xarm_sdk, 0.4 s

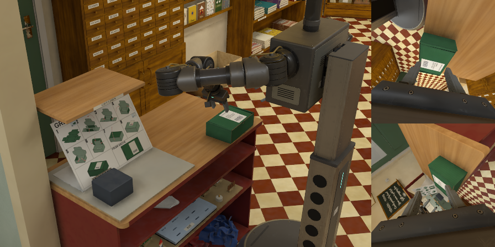R 350 -201 147, 61 68 -41, -55 -1 -83, 59. L 392 97 183, 1 -47 -88, 100 3 0, 60. Base. Camera -655 1751 1213, 52 -69 -50, -80 -60 0
right.set_servo_cartesian([349.8, -200.8, 146.7, -116.0, 21.7, -51.7])
right.set_gripper_position(459)
left.set_servo_cartesian([391.6, 97.3, 183.4, 179.9, 28.2, 91.6])
left.set_gripper_position(462)
base.move(0.0, 0.0, 0.0)

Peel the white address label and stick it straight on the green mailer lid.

finish()
